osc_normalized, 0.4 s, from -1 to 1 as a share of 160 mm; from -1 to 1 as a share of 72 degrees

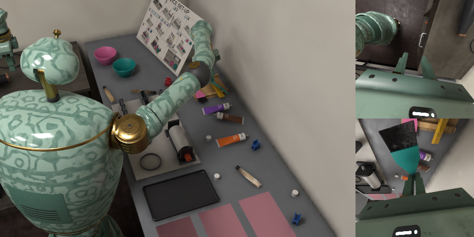R 574 -436 154, -28 -29 -91, 77 -64 -3, 7. L 383 333 263, 0 0 -100, 87 48 0, 36. Base. Camera -681 -527 1160, 70 13 -70, 19 -98 0

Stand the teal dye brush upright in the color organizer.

[-0.038, 0.148, 0.060, 0.023, 0.078, 0.405, 0.99, 0.000, 0.000, 0.000, 0.000, 0.000, 0.000, 0.35, 0.000, 0.000, 0.000]
